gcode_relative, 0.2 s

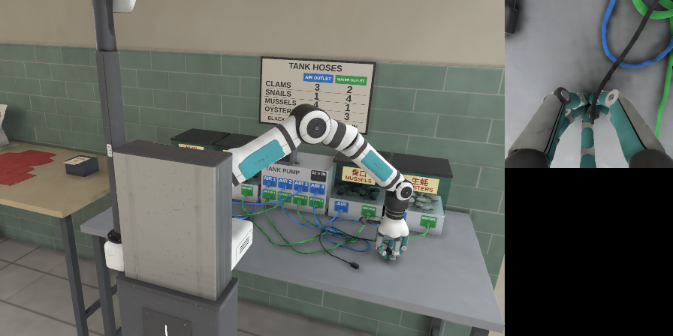R 445 -508 16, 0 0 -100, 67 -74 0, 14, tips 0 -12 144, 11 -3 145, 15 11 147, -10 9 147, -14 -4 145. Base. Camera -838 -469 751, 88 32 -34, 35 -94 2

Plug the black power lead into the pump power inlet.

G91 G1 X0.3 Y-0.4 Z-2.6 A0.0 B0.0 C0.0 S15.4
M100 (thumb) 0.0 -7.3 0.9
M100 (index) 7.0 -2.1 1.1
M100 (middle) 6.0 3.4 1.3
M100 (ring) -4.5 6.0 1.4
M100 (little) -6.0 -1.8 1.4
